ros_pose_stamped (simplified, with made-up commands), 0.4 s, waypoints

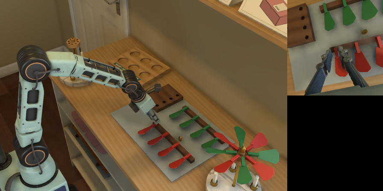R 532 -70 939, 41 1 -91, 1 -100 0, 22. Base. Camera -91 -937 2019, 41 62 -67, 83 -56 -2
pose: {position: {x: 0.5320, y: -0.0701, z: 0.9386}, orientation: {x: -0.978, y: -0.004, z: -0.211, w: 0.002}}
gripper: {position: 0.0222}
base: {forward: 0.0000, left: 0.0000, turn_left: 0.000}

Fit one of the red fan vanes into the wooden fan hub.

pose: {position: {x: 0.5330, y: -0.0699, z: 0.9133}, orientation: {x: -0.977, y: -0.005, z: -0.215, w: -0.002}}
base: {forward: -0.0001, left: 0.0000, turn_left: 0.000}
